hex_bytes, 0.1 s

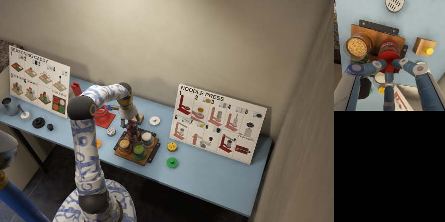R -243 1310 936, 0 100 0, 65 0 76, 13, tips 0 -15 146, 13 7 146, -12 7 146. Base. Camera 2195, -4 79 61, 100 5 0

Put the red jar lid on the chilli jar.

7F480581E800800800FF5800800800800800800800800800800800800
